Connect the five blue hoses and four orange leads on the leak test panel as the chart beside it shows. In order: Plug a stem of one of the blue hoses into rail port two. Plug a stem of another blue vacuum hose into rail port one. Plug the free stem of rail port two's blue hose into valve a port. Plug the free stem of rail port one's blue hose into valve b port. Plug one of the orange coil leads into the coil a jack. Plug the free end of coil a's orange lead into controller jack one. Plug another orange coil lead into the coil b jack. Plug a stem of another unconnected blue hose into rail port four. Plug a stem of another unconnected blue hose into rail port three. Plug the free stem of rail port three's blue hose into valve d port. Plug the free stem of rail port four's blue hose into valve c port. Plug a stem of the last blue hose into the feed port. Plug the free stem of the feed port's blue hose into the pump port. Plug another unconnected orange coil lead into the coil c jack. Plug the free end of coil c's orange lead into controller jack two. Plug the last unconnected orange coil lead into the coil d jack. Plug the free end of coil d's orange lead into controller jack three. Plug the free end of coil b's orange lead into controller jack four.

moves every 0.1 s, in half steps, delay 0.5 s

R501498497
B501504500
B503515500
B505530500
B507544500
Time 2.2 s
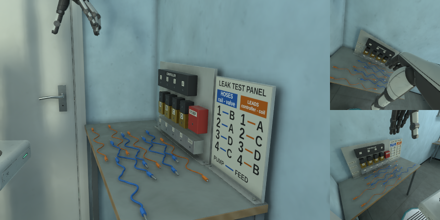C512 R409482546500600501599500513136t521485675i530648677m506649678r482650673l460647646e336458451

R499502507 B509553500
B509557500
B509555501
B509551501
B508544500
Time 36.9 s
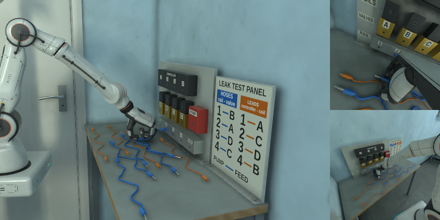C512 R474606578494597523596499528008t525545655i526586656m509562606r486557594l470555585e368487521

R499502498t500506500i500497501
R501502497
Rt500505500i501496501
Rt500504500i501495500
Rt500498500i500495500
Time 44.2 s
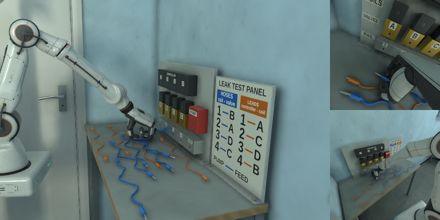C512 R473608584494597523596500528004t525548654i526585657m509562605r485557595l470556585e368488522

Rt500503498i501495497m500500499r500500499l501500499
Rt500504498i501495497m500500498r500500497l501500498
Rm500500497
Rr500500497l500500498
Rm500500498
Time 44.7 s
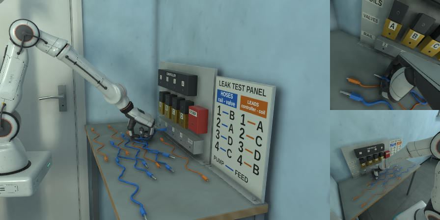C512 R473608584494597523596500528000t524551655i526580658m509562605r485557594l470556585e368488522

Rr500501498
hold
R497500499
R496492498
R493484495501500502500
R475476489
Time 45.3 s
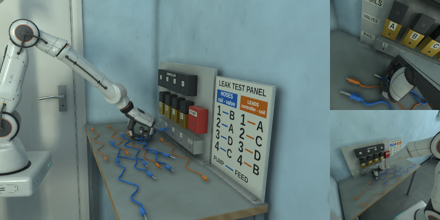C512 R473608584494597523596499528000t524552654i526578656m509562601r486558590l469556582e368488522

R455472482t501504498i501495498m500500499r500500499l501500499
R431470472
R414470466t501506498i501494498m500500498l501500499
R404470465498502501500t501506497i501493497r500500499l500501499
R407472470499506503500t501507497i501492496
R429478485499512503500t501508497r500501499l500500499
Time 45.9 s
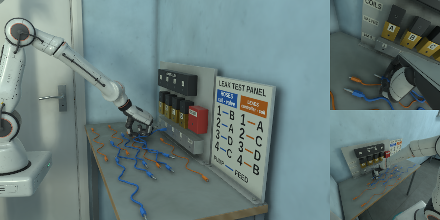C512 R469604582493597524596500528000t524552654i526579656m509562601r486558590l469556582e365487521

R453484499499516503500
R470486508499518503500t501509496i502491495m500500499r500500499l501500499
R475486512499518503500
R477486513501520502500t501511495i502489494m500500498r500500499
R480488518501522502500
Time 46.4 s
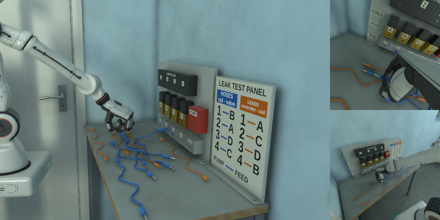C512 R445596575495597525598499522000t525552654i526578657m509562599r486558588l469557580e336485508

R488490523501526502500
R496490530501530502500t501513494i502488493r500501498l500500499
R502490536501536502500
R507490544502542499500t502514494i503487493m500500499
R513488548503548498500t502514493i503486492l501501499
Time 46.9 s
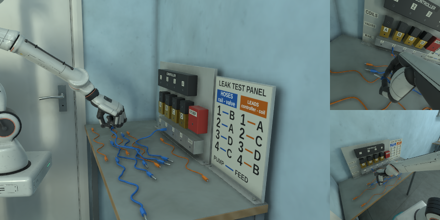C512 R439593577499597526600500505000t524552655i526578657m509562598r486558587l470557579e330486503

R520486546503552498500
R524486535502552499500t502515493i502485491m500500499r500500499
R531484526502552499500
R537484516502552499500t502516492i503484490m500500499l500500499
R542484506502552499500
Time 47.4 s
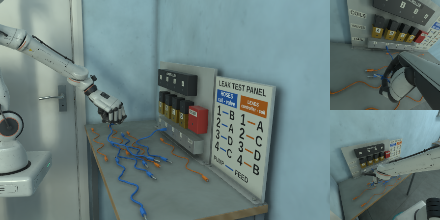C512 R440590588509596527594500466000t525553655i527578657m510562597r486559586l469557578e341484507

R552484498502552499500t502517491i503483489m500500499r499500499
R563484494502552499500
R570494497501544497500t501518490i501481488m500501499r500501499l501500499
R570508506501532497500
R562518511502518499500t502519490m500500499r500501499
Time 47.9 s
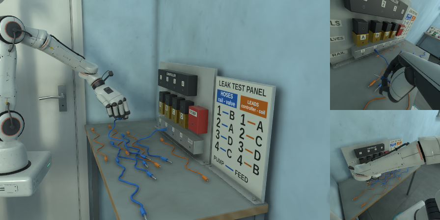C512 R448586595522595521570500429000t525553655i527578657m510562595r486559585l470558577e352485522

R544518512500506500500i501480487
R523510508t504520489m500500499r499500499l500501499
R508502502i502479486m500500498r499500498
R501498497t504518490i502482488m500501497r500501497l500501498
Rt503513493i501486491m500501496r500501497l500501497
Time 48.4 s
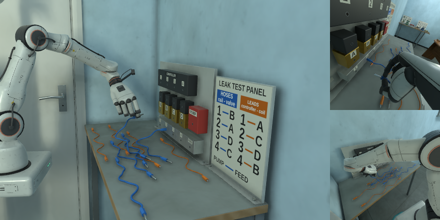C512 R468586595529595512536501407000t524553655i529578657m510563594r486560584l470558576e370493542

Rt503512494i502486492r500501497
Ri503487492r500501498
hold
hold
hold
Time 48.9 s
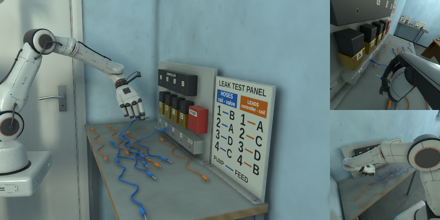C512 R471587596530595512536500407000t524553655i526578657m510564590r486560581l469559573e372494544

R525506507501498497500
R550518515501496497500
R554532518500496500500
R543540515500496500500t503516492i502484491
R526538508t503519490i503482488
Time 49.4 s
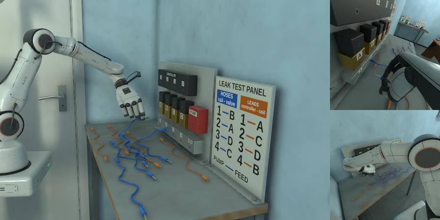C512 R471587596530595512536500407000t525553655i527578657m510564589r486561579l469559572e372494544

R510528501t504521488i504479486
R502514499t504524486i505477484
Ri505477485
Rt504519490i504481488m500501498r499501498l500501499
Rt503515492i503485491m500501497r499502498l500501498
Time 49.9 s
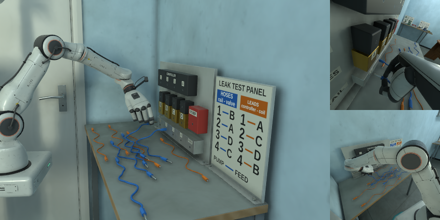C512 R483596601530595512538500408000t524553655i526578657m510564589r486561579l469559572e380501551

Rt503513493i503487492m500501499l500500499
Rm500500501r500500501l501499501
hold
hold
R502498499
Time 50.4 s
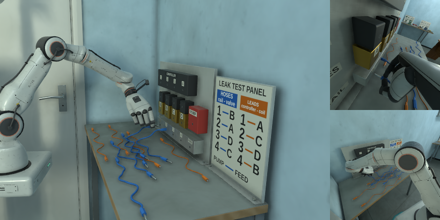C512 R483598601530595513539500408000t525553655i527578657m510565587r485562578l468560571e381501551

R505498501500502500500
R506498503
R505498501
R507496501
R507498501
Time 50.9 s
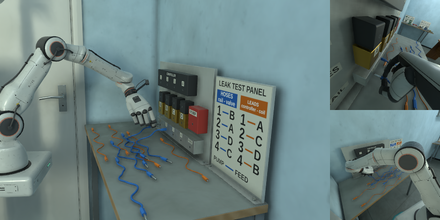C512 R483598601530594513539500408000t525552655i529578657m510565588r486562579l468559572e381501551

Rt503516492i500484490m500499501
R505496501t505519490i501482488
Rt505521488i500479486
Rt506524486i501477484
Rt507526485i505474482
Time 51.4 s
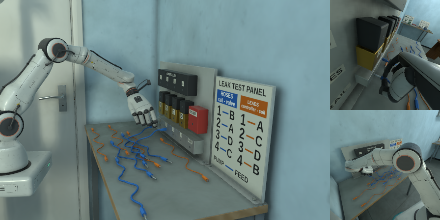C512 R485598602530595512538500407000t524553655i529578657m510565588r486562579l468559572e382503552

Rt507527484i505473481
R495498496
R489500493
R487500494t507526486i506475482
R491498496t505522488i504479485m500501498r500501499l500501499
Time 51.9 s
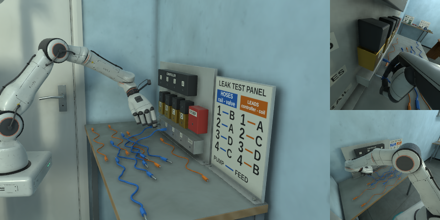C512 R486598602530594512538500407000t523553654i526578658m510564589r486562579l468559572e383503553

Rt505518491i504483489m500501497r500501497l500501498
Rt504514493i503487491
Rt504513493i503487492m499500500r499500500l501500500
Rm500500502l501499501
hold
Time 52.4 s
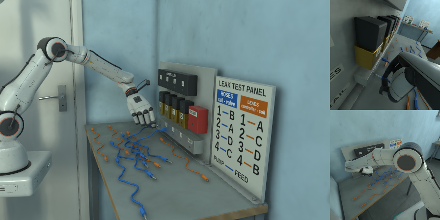C512 R484598601530594512538500407000t525553655i526578657m510564588r486562579l468560572e382502552

hold
Rm500499501r500500501l501500501
hold
hold
R501500497
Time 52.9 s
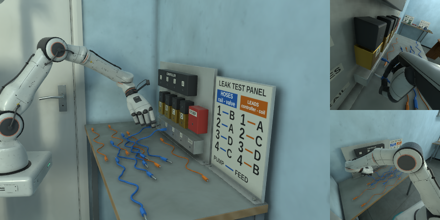C512 R484598601530595512538500407000t525552655i527577657m509565588r485562578l468560571e382502552

R504502495
R505500497
R507498501
R508498502
R507498501
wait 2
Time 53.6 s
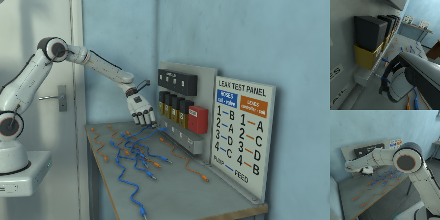C512 R485599601530595512538500407000t526552655i527577657m510564589r485562579l468560572e382502552

R499500498t503515493i501486491
hold
Rt503516492i503485491
Rt504519490i504482489
Rt504522488i505480487
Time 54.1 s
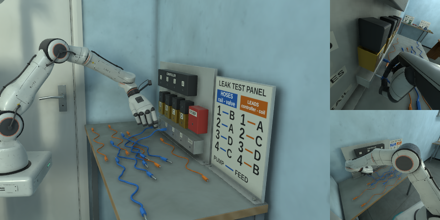C512 R487598601530595512538500407000t525552655i527577657m510564589r485562579l468560572e383503553

Rt504524487i505478485
Rt504527485i506475483
Rt504528484i506474482
R500496500
R501492502500502500500
R502490503500504500500
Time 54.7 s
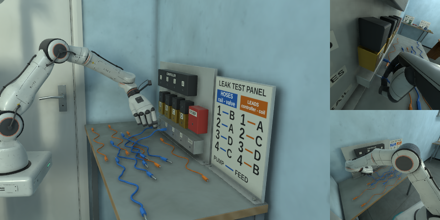C512 R487599602530594512538500407000t526552655i526577657m510564589r485562579l468560572e383503553

R505490504502504499500t503525485i505476483
R508492502t503523487i505478485m500501499
R509494500t502520489i504481487r500500499
R513494502t503522488i504479486
R514496504500500500500t504525486i505476484
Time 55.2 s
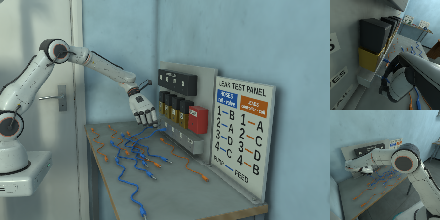C512 R487598602530595512537500407000t526553655i526577657m510564589r485562579l468560572e384504553

R513496502t505527484i506474481m500499501
R515496503
R515496503r500500501
R513496502
R515496503
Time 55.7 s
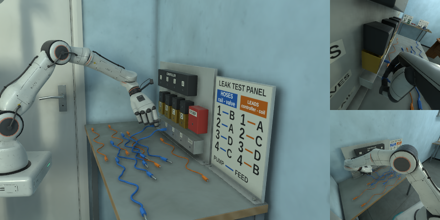C512 R488597603530595512536500407000t524553655i527578657m510565588r485562579l468560572e385505554

R516496504
R518496504
R521496504t505527484
R518496504
R515496503
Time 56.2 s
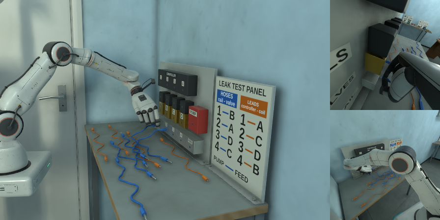C512 R490597604530595512536500407000t524553655i526578657m510564589r486562579l468560572e386507555

hold
hold
R503498498
R498498497
R497498495
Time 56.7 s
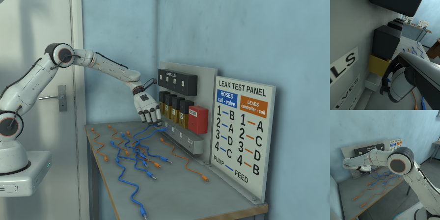C512 R493597605530595512536500407000t523553654i526578657m510564589r486562580l468560572e388508556

hold
hold
hold
hold
R495498496
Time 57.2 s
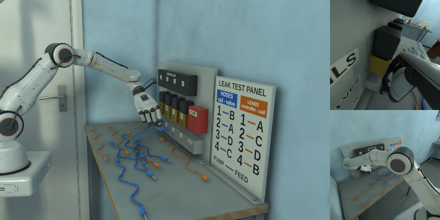C512 R493597605530595512536500407000t523553655i526578657m510564589r486562580l468560572e387508556

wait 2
R498498497
R501498497t504521489i505479487
Rt501507497i501492496
R501498497t500499500i500501500
Rt500499500
Rt500498500i500502500
Rt500498500i499503500
Rt501494500i499508500m500499503r500499502l500499502
R499498498t501488501i498513499m500499508r500500505
Rt501491500i499509499m500497510r500499506l501497507
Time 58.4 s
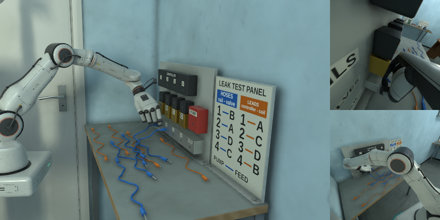C512 R493596605530594512536500407000t523551655i526579657m510564589r486562580l468560572e387508556

Rt501498500i500503500m499499510r500495506l502496506
Ri500499500m499500508r500496506l501498507
Rr500500504l501500505
Rm500501503r500501505
Rt500501500r500500503l501500503
Rm500500501
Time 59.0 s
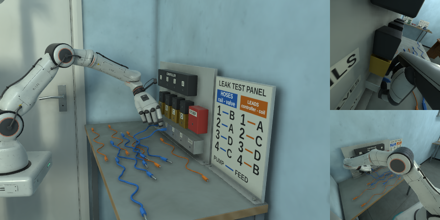C512 R493597605531594512536500407015t524540655i524591657m510561598r486560585l469557577e388508556

Rt500501499m500500501r500499501
hold
R496494498r500500501
R487480494
R472464488
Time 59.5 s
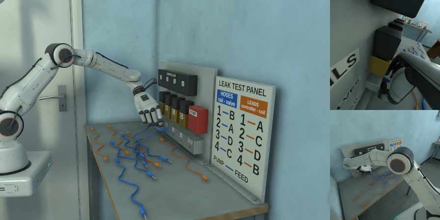C512 R493596605531594512536500407012t524543655i525591657m509562605r486557593l470555585e387508556

R451450479
R437448469500502500500
R431456452500506500500
R433468435500510500500
R441480421499514498500
R451488410499518498500
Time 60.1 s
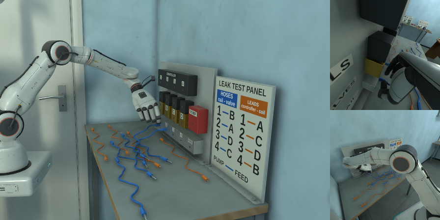C512 R487590602531594512536500407011t524544654i525591657m509562605r486557594l470556585e382503552

R462494404500520500500
R470498399500522500500
R483498397499526498500
R495498399499526498500
R508498397497528499500
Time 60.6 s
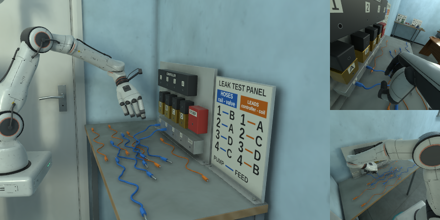C512 R471582585534593510527500404011t524544654i525591657m509562605r486557594l470556585e369491538

R518498398496528498500
R530496403498528497500
R539498407498528497500
R552498409498530497500
R562498419498528497500
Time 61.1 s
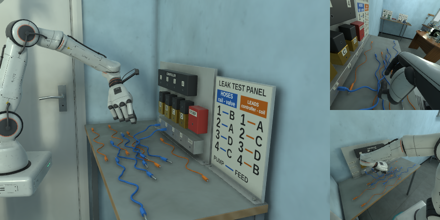C512 R468582557537593503505501400011t524544654i525591657m509562605r486557594l470556585e363487527

R572500429496526498500
R579504441496522498500
R579522448497520495500
R569544456497518495500
R541560475498510497500
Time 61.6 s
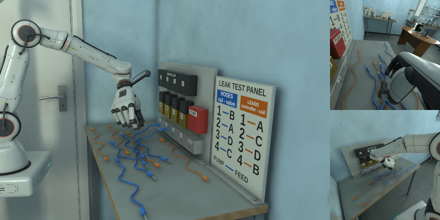C512 R480581532539592493479501402011t524544654i525591657m509562605r486557594l470556585e371489526

R517566490501504497500
R502552499
R498532501
R497516499
hold
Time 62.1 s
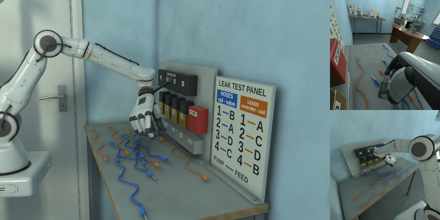C512 R498590520538591484463500407011t524544654i525591657m509562605r486557594l470556585e390498529

hold
hold
R504512491497504495500
R508526482494508490500
R509536479493508488500
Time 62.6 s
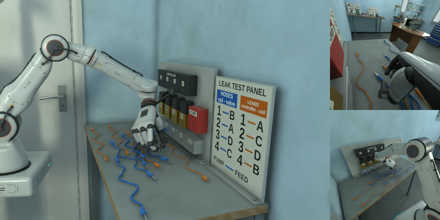C512 R499599519539591485463500407011t524544654i525591657m509562605r486557594l470556585e393500530

R507536480497506490500
R504526486
R501516493499500498500
hold
R499502498
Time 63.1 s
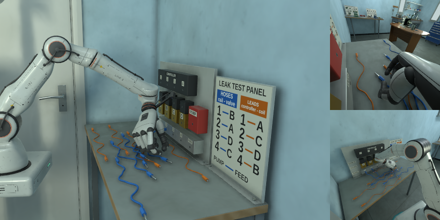C512 R500602517543588481459500409011t524544654i525591657m509562605r486557594l470556585e395501531

hold
Rt500504501i501495500
hold
Ri501495500
Rt500503500i500495500
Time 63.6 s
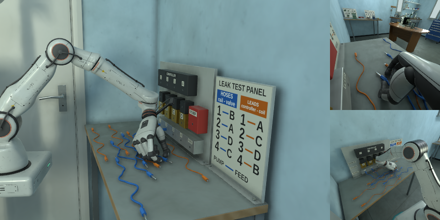C512 R501607515545587479458500409011t524544654i525591657m509562605r486557594l470556585e398504531

Ri500495500
Rt500503500i500494500
Rt500503500i501494500
Rt500504499i500497499
Rt501509495i502491494m500500498r500500498l500500498
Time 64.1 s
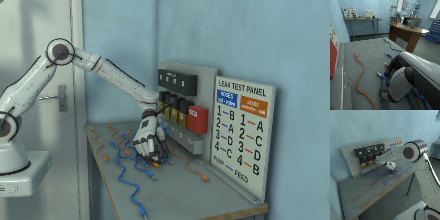C512 R501607515545587479458499409004t524548655i526585657m509562605r486557594l470556585e398504531

Rt503519490i504482488m500499495r500500496l500500496
Rt504525485i506475483r500500496l501501496
Rm500500495r500500496l501501496
Rt504526485i506475484m500500495r500500496l501501496
Rr500501496
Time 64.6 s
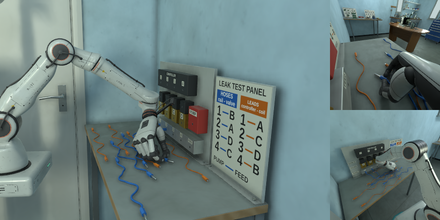C512 R501607515545587479458500409000t524552654i526579657m509562605r486557593l470556584e398504531

Rm500500496r500501496l500501497
Rm500500496r500501496l500501497
hold
R500496500m500501496r499501497l500501497
R499486498
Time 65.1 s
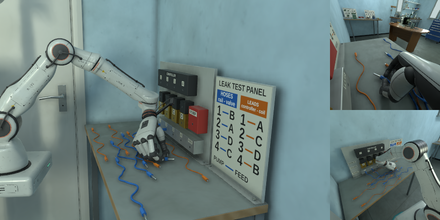C512 R501608514545587478458500409000t524553654i526578656m509561597r486557586l470557578e398504531

R497468499t504525486i505476484m500501497r499502498l500501498
R497448499t503521488i504480487m500501497r500502497l500501498
R491434512502496499500t503516491i504484490m500501497r500501497l500501497
R480428534501490502500t502513493i502487492m500502498r500502497l500501498
R467432556500484504500t502512494i502488493r499502499
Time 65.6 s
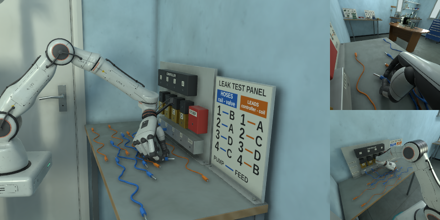C512 R502607514545587478458500409000t524553654i526578657m509562591r486559581l469559573e397503531

R460446571501478506500t503514493i503486492m500501501l500500501
R457456578503476505500t503517491i504483490r500501501
R456460580503476505500t503520489i504481488r500500501l501499501
R455464579501476506500t504523487i505478486l501499501
R455464583501474506500t504525485i505476484m500499501
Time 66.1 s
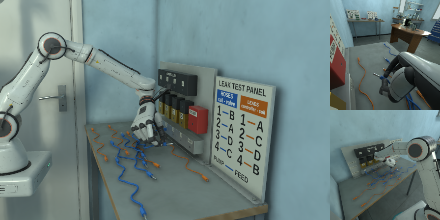C512 R497590522546587483464500407000t524553654i526578657m509564587r486561578l468560570e387497530

R455466583501474506500t505526484i506475483
R455466583502474508500
R453466584502474508500
R455466583501474506500
R456468585499474507500
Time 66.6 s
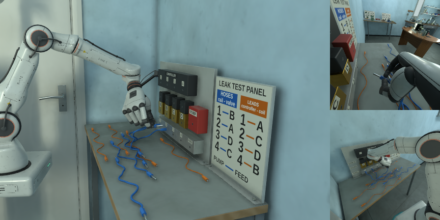C512 R486579545544590494487500401000t524553654i526578657m509564588r486561579l468559572e374491531

R460470583499474507500
R463472585501474506500
R465472589501472506500
R482482582501476506500
R504494571501482506500
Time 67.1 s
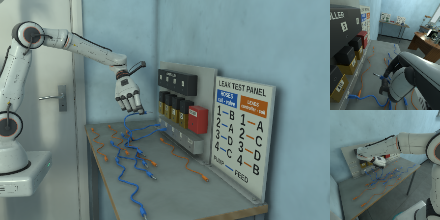C512 R473571569538592504512499401000t525553654i526578656m509564589r486561579l468559572e366489532

R522506552500488504500
R529512527
R523512508
hold
Rt504525485i505477484
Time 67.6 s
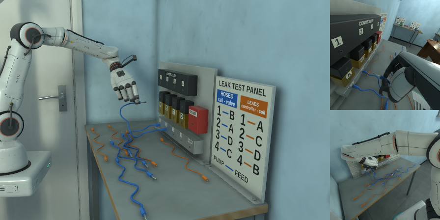C512 R467565592531594510533499406000t525553654i526578656m509564589r486561579l468559572e366490537

Rt503521488i504480488m500501498r500501498l500501499
R501498497t503517491i503484491m500501497r500501497l500501498
Rt502512493i502488493
R499498498t502512494m499500500r499500500l501500500
Rm500500502l501499501
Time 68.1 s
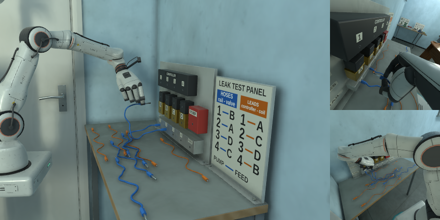C512 R471568596530595511535500407000t525553654i526578656m509564589r486561579l468559572e369492541

hold
Ri502489494r500500501l501499501
hold
R515504503502498499500
R539514512502494499500
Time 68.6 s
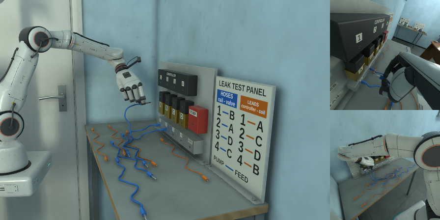C512 R472568596531595511535500407000t524552655i526578656m509565587r485562578l468560570e369492541

R546528515500494500500
R540540514500494500500t503513493m500499501l501500501
R526538508t504516491i503486492
R511530503t504519489i504483490
R502516499t504522487i504481488
